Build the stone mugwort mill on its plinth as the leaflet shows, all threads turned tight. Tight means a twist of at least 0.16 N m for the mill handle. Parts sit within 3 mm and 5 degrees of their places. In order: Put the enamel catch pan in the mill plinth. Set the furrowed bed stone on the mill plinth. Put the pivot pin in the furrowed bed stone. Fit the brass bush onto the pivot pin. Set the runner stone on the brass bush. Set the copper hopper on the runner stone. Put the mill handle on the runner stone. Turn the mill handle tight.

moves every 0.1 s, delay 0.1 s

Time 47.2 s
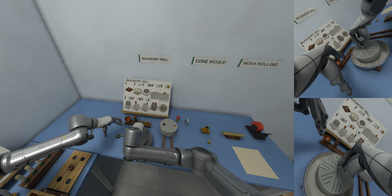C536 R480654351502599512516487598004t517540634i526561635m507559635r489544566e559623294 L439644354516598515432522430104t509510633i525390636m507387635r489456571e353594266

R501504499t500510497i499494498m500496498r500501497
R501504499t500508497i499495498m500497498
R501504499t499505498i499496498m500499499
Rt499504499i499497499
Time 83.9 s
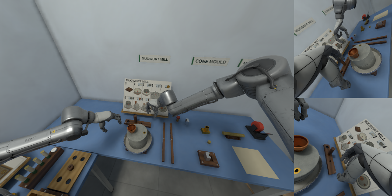C536 R503632380498600500437499577044t514521634i526581635m507581635r490543571e581532317 L441628348514598515425521438076t511495634i526403635m507404636r489456571e349583266

R455509522500492499500 L482499496501498498500
R453511519501492499500 L489499497501498499500
R453511517502492500500e419519495 L493500497500499499500
R461514512502493500500e455537499 L497499498
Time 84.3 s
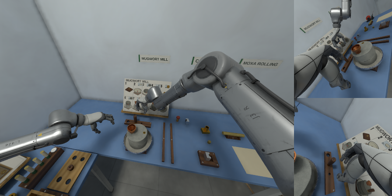C536 R481636392499600499426500568044t514521634i526581635m507581635r490543571e537533319 L432628346518597517428525435076t511495634i526403635m507404636r489456571e345575257

R475520507501496500500e486546504
R491523503e499540504
R500518500e501528503
R502512497
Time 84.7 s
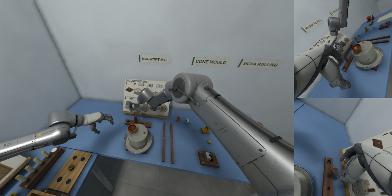C536 R472643396500600500423500564044t514521634i526581635m507581635r490543571e534545320 L431628346519597517428525435076t511495634i526403635m507404636r489456571e346574257

R501506497500500500500
R501503498
hold
hold
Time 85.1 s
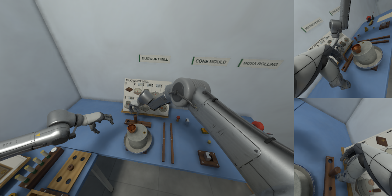C536 R472647396500600500423500564044t514521634i526581635m507581635r490543571e534549320 L431628346519597517428525435076t511495634i526403635m507404636r489456571e345574257

hold
hold
hold
R501499497
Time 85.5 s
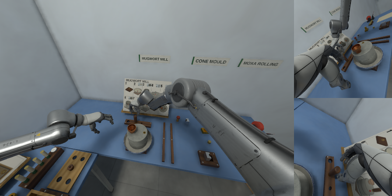C536 R472647396500600500423500564044t514521634i526581635m507581635r490543571e534549320 L431628346519597517428525435076t511495634i526403635m507404636r489456571e345574257

R502499497
hold
hold
hold
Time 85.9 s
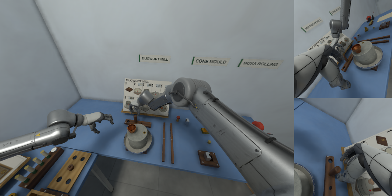C536 R472647395500600500423500564044t514521634i526581635m507581635r490543571e534548320 L431628346519597517428525435076t511495634i526403635m507404636r489456571e345574257

R501504498
R501511498
R501517498e501525500
R501518498e502527500
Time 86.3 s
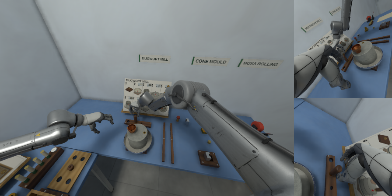C536 R472652396500600499423500564044t514521634i526581635m507581635r490543571e535554320 L431628346519597517428525435076t511495634i526403635m507404636r489456571e345574257

R502517498e502526499
R501514498e500522498
R501507498e497513498
hold
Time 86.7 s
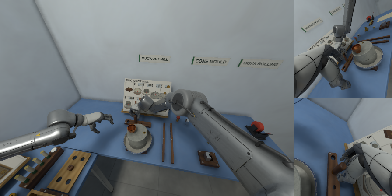C536 R472658395500600499423500564044t514521634i526581635m507581635r490543571e535561320 L431628346519597517428525435076t511495634i526403635m507404636r489456571e345574256

hold
hold
Rt500501500i500499500m500499500
Rt501504500i500495500m500496500
Rt501508500i500492500m500492500
